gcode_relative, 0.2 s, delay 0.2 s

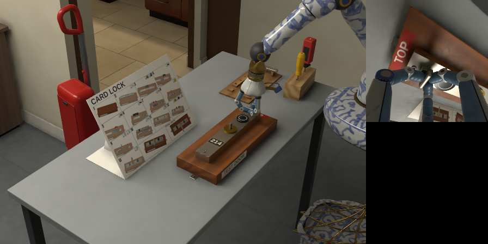R 418 332 84, 6 6 -100, -1 100 6, 6, tips 0 -14 130, 8 6 131, -7 6 131. Base. Camera -377 1779 1151, 50 -66 -56, -79 -61 0

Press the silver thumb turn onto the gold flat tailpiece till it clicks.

G91 G1 X-0.6 Y-0.6 Z7.9 A0.0 B0.0 C0.0 S0.0
